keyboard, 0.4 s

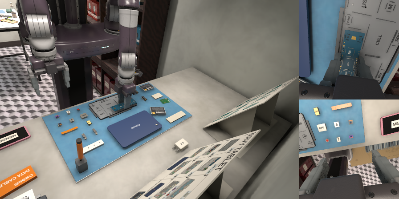R -308 424 568, 1 100 -1, -76 0 -65, 94. L -44 544 665, 0 100 0, -64 0 77, 35. Base. Camera 578, 9 60 79, 99 -14 0

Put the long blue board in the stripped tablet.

L> a1 f6 s2 x4
